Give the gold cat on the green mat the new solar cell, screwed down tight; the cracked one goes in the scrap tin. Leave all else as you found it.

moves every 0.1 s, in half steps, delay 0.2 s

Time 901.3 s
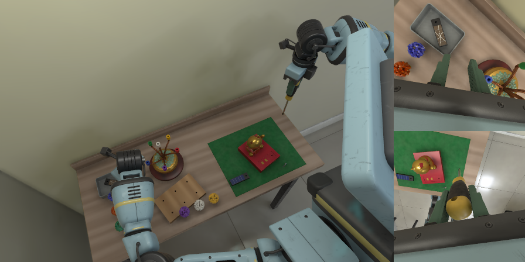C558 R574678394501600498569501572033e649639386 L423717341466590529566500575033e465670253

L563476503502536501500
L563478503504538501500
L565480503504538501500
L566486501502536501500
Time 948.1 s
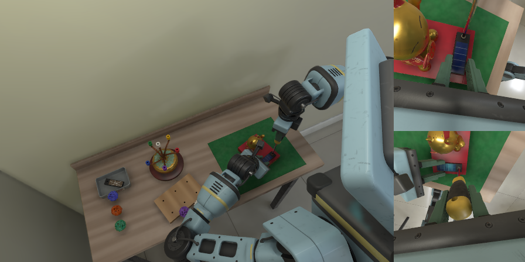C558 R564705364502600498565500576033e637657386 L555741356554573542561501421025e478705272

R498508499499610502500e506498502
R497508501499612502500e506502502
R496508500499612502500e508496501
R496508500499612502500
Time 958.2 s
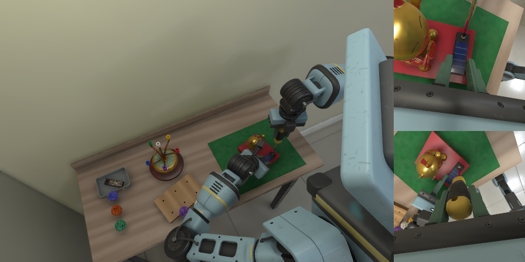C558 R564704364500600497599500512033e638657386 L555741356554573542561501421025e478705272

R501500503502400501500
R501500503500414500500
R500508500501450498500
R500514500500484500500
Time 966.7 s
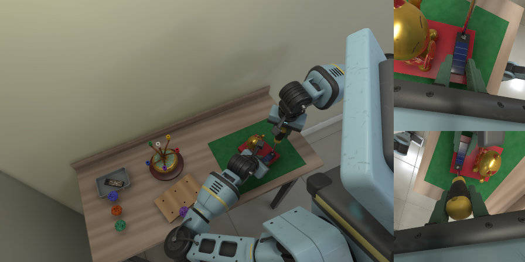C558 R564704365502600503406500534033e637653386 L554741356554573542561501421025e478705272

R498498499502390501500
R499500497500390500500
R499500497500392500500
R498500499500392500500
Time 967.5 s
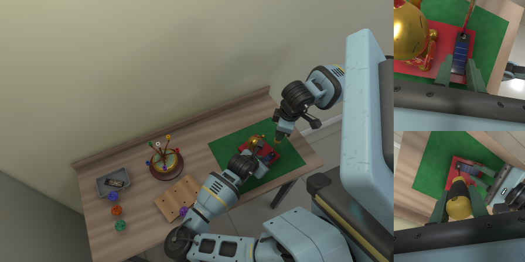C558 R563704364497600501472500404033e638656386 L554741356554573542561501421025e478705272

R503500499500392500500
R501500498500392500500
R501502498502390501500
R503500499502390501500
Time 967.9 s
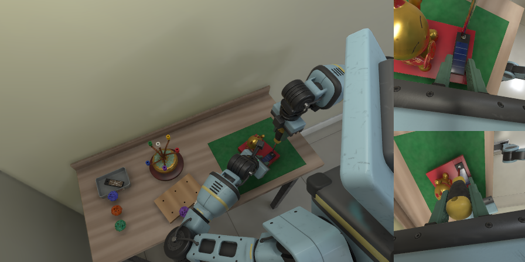C558 R563704364497600498552500415033e639657387 L554741356554573542561501421025e478705272

R502500501501390498500e494496498
R502500501501392498500
R502500501500392500500
R502500501500390500500
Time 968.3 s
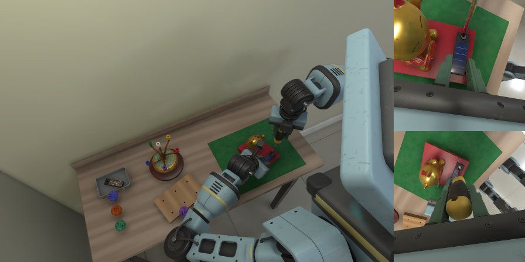C558 R564704364499600497598500481033e638658386 L554741356554573542561501421025e478705272

R502500501500392500500
R502500501502400501500
R501500503502414501500
R502508501500448500500
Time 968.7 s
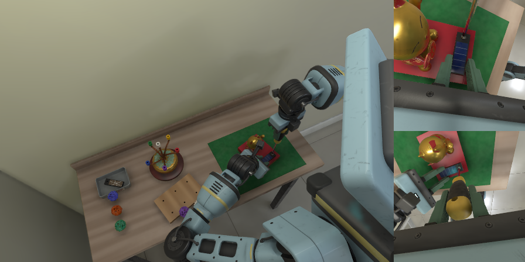C558 R564704364502600497580500559033e637659386 L554741356554573542561501421025e478705272

R500514500
R500512500500498500500
hold
hold
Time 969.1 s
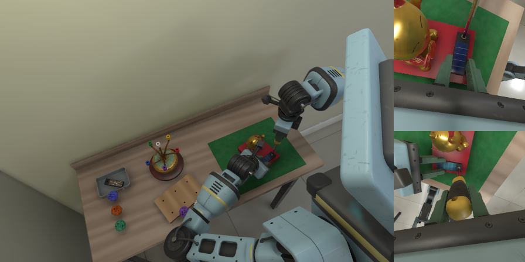C558 R564705364503600498550500587033e637660386 L554741356554573542561501421025e478705272

R499512502500516500500
R499516502500534500500
R499518502500548500500
R500518500500558500500
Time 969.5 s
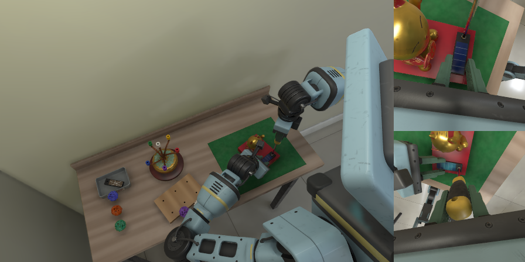C558 R564705364503600498553500585033e636660386 L554741356554573542561501421025e478705272

R500518500500564500500
R497518501499562502500
R499518502499548502500
R499500502500498500500 L499500502
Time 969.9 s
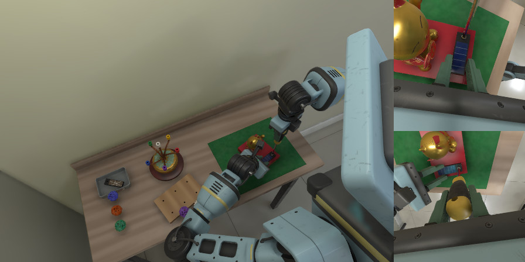C558 R564705364502600497581500559033e637660386 L554741356554573542561501421025e478705272

hold
hold
hold
hold
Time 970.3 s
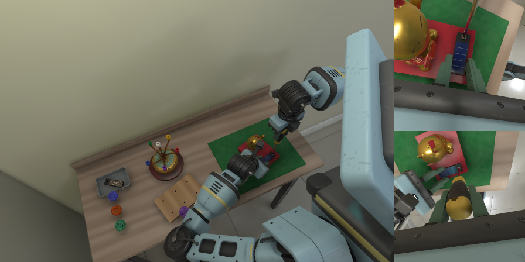C558 R564705364502600497586500551033e637660386 L554741356554573542561501421025e478705272

L499500502500500500511
hold
hold
R501482503500502500500
R505458508498506499500
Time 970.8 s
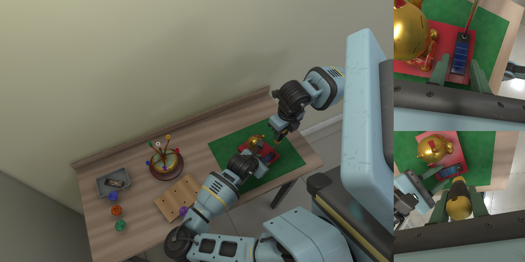C558 R564705364502600497586500551033e637660386 L554741356554573542561501421036e478705272

R514446520495516496500e512462502 L501500498
R521452534489526494500e528452504
R526462540487532495500
R524472537486532497500
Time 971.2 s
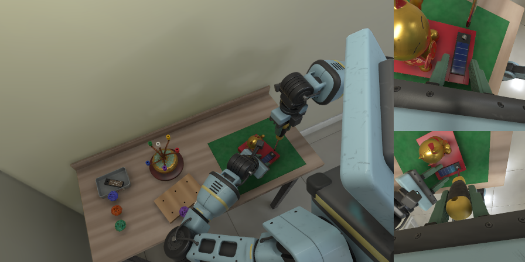C558 R565698366503600495589499546033e638655386 L554741356554573542561501421036e478705272

R520484531486534497500
R515486527486534497500
R511490521486532497500
R511492517486532497500
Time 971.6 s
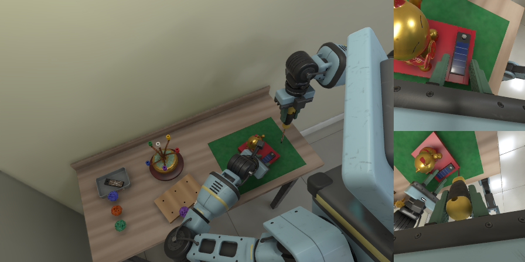C558 R570691374503599484597500522033e644651388 L554741356554573542561501421036e478704272

R510494514485534499500 L500482500
R507496515485534501500 L502458501
R505496515486534503500 L510432497500504500500
R506496513486532503500 L523414491501510498524
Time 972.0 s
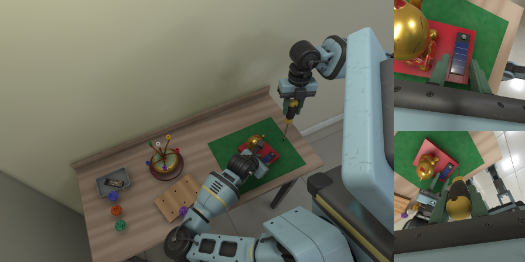C558 R573690378500596473600499497033e649653389 L554739356554573542561501421036e478704272

R506496513486532503500 L533406487501514498500
R505498510486534503500 L539406487501518498500
R502498511487534506500 L539408500501522496500
R502498511487532506500 L533410519502524494500
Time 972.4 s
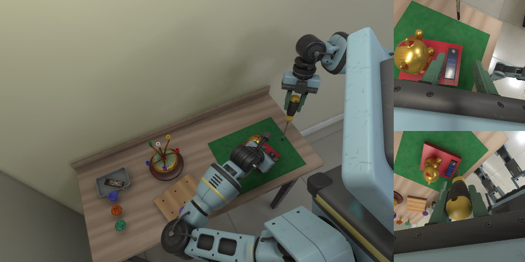C558 R574689381490593464596500472033e654655390 L559722354557573539556501417057e477699278

R502498511486532508500e537508503 L522422545501522496500
R502500511488534508500 L509438567501522496500
R503500514488534508500 L498452583501520498500
R501496513488534508500 L491462591501516498500
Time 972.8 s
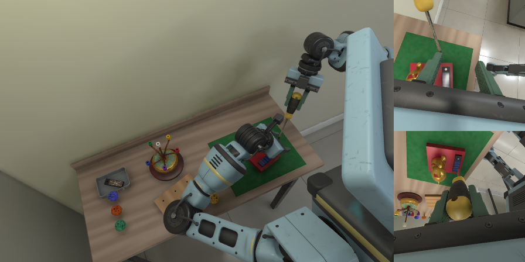C558 R574688384476588459586500448033e662658391 L565703358564571530541501409060e479694293

R501500513489532511500 L487470591501514498500
R501498513491532512500 L486474589501514498500
R501498513491534512500 L489478575501510498500
R501498513491534512500 L491484557501506498500
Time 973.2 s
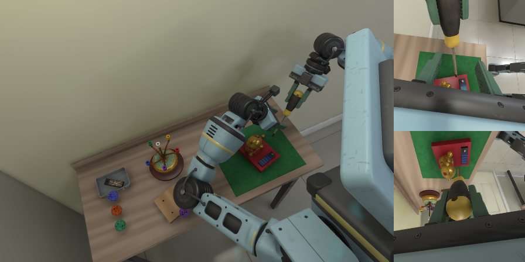C558 R575688387459582461569500428033e670661391 L564694377569569520528500404060e487689309

R501498513491532512500 L492492531502504501500
R501498515493532512500
R503498516493534512500
R503498516494532515500 L500500500
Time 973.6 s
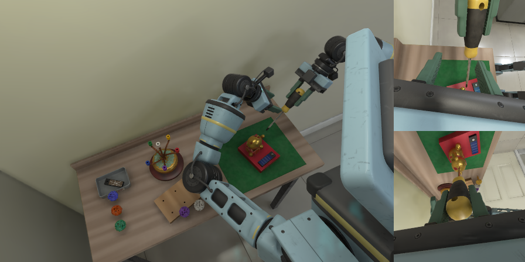C558 R575688390443576468549500413033e680664390 L562690390571568516521501402060e493685318

R501498513498526512500
R502498511497520507500
R500498506498512506500
R499500502
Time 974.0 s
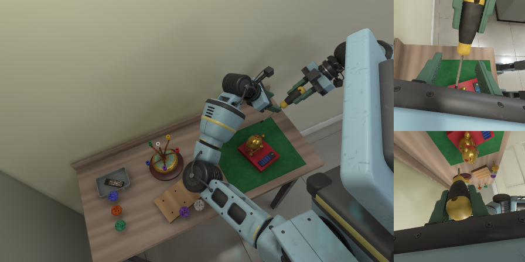C558 R576688393430569481527500404033e688666388 L562690390571569516521501402060e493684318

hold
hold
R486496497e488488504
R471494493
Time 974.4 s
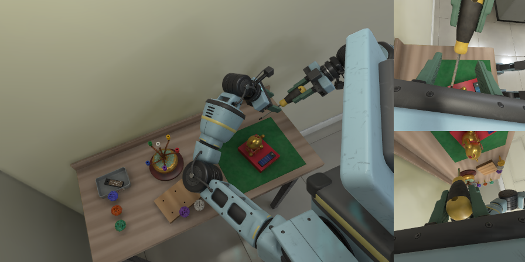C558 R576688394427567484522500402033e689667387 L562690390571568516522501402060e493684318

R460492491
R460492491
R465490491
R471492493
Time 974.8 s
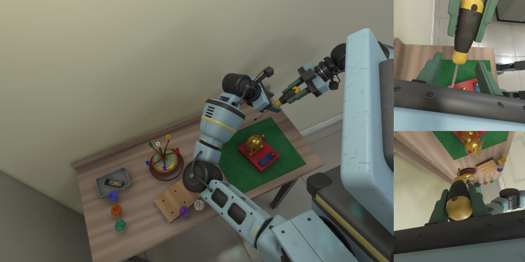C558 R569686393428567484522500402033e685665388 L562690390571569516522501402060e493684318

R484496496
hold
R500500500
L500500500500500500460
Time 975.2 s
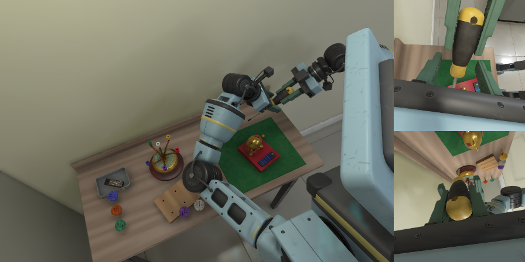C558 R564685391428567484522500402033e679664390 L562690390571568516522501402060e493684318

L500500500500500500460
L500500500500500500460
L500500500500500500472
hold
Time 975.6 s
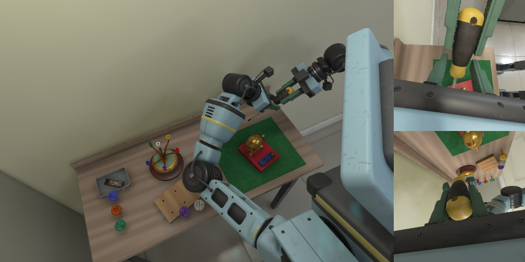C558 R564685391427567484522500402033e679664390 L562690390571569516522501402033e493684318

hold
hold
hold
R500500500500500500523
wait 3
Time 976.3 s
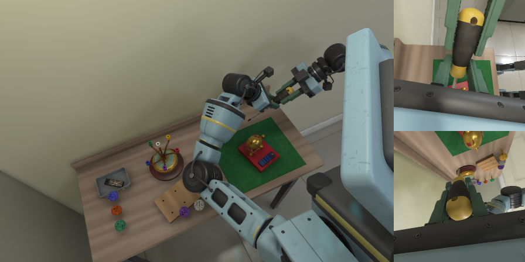C558 R564685391427567484522500402040e679664390 L562690390571569516522501402028e493684318

hold
hold
R510490502 L505508498500504500500
R528474506 L515520495499512504500
R549460512 L524534494498522510500
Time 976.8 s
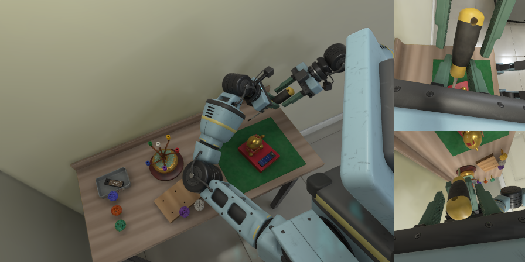C558 R564685391428567484522500402056e679664390 L562690390571569516521501402028e493684318

R566450517 L531544492499530515500
R579454524499500502500 L530546490499532515500
R587472531499500504500 L523542490499532515500
R589488536498500506500 L518536492501534515500
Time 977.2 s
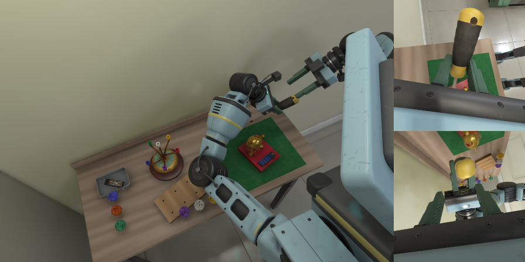C558 R576676395427567484522500402056e687661388 L567698388567574503503501400028e498685322

R588496538500500506500e570508469 L515532493503534514500
R577500534500500506500e558504471 L513530494503534514500
R557500524499500504500 L508528495503534514500
R535500515499500502500 L507526494503532514500
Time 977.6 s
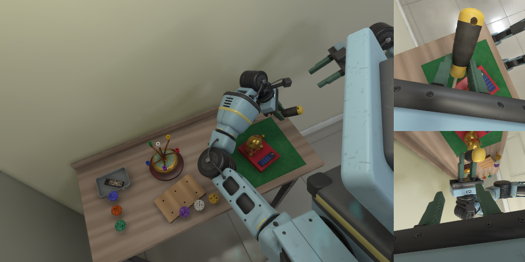C558 R595673403424563484521501402056e702662382 L571706387558581488477501403028e505684327

R514498508 L506526496506532513500
R502500501 L506526496506534513500
L506524496506534513500
L507522498508534512500
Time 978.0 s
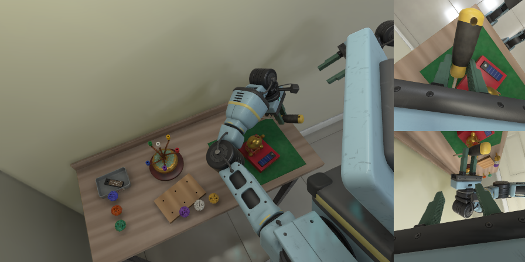C558 R602673405423562483521500402056e708663379 L573712386545586477453501412028e512681332

L505524498508532512500
L504524500510532512500
L504522500511534511500
L504522500510534508500
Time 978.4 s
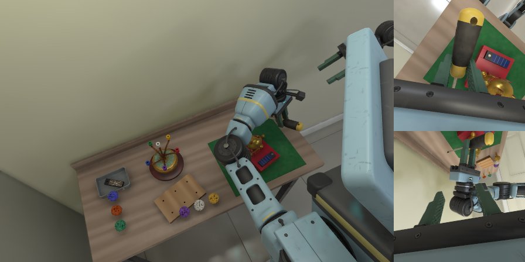C558 R602673405423562483521500402056e708663379 L574718385530591473432501426028e517679335

L504524500510534508500
L504526500512532509500
L506526500514532508500
L506530502512534507500
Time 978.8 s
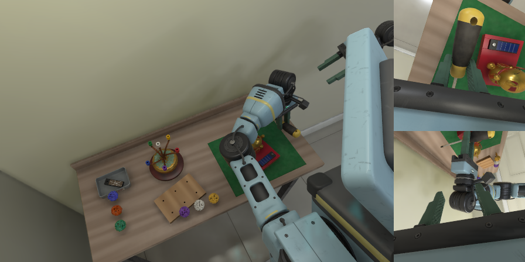C558 R602673405423562483521500402056e708663379 L575723385517595474415501447028e521679337

L506534502512534507500
L506542502513532505500
L506550502514532503500
L504554501510526502500
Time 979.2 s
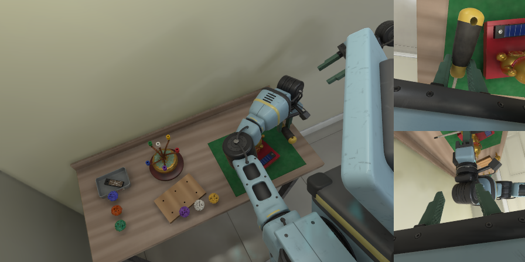C558 R602673405423562483521500402056e708663379 L576730385506598481405500470028e523680337

L502552501506514502500
L502540501502504501500
hold
L500502500
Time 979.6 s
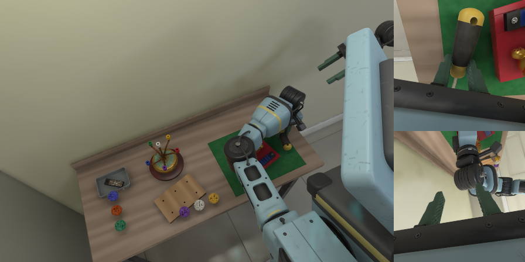C558 R602673405423562483521500402056e708663379 L577742385502599487401500485028e524684336

hold
hold
L500502500
L500506500
L500510500
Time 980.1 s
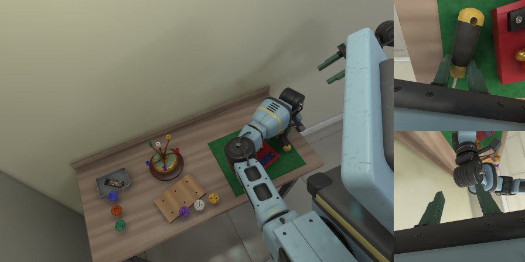C558 R602673405423562483521500402056e708663379 L577743385503599487401501485028e524685336

L500512500
L500512500
L500510500
L500510500
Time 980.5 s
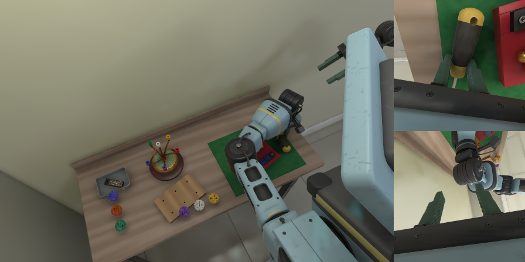C558 R602673405423562483521500402056e708663379 L577745385503599487401501485028e525686336

L500512500
L500512500
L500510500
L500510500
